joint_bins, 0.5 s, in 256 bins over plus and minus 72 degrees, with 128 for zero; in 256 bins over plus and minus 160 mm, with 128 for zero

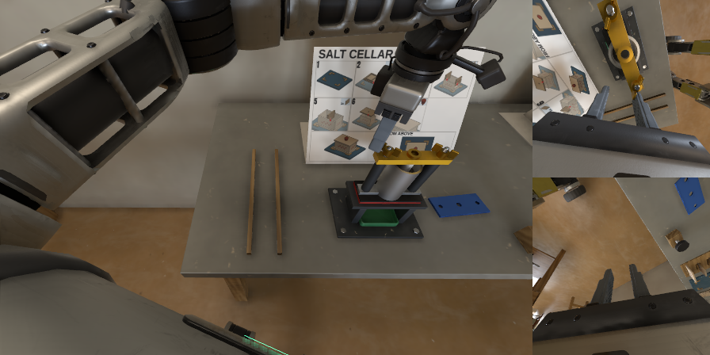R joints 131 65 -116 132 -76 107 -19, 299 -306 284, -5 -34 -94, 99 -15 0, 29. L joints 95 -2 -90 64 -85 92 -39, 479 -63 227, 0 0 -100, -97 26 0, 42. Torso joints 442. Base. Head 20 52. Camera 111 26 508, 58 21 -79, 34 -94 0

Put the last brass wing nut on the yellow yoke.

128 128 128 128 128 128 128 67 128 112 127 102 128 128 134 97 128 128 128 128 128 128
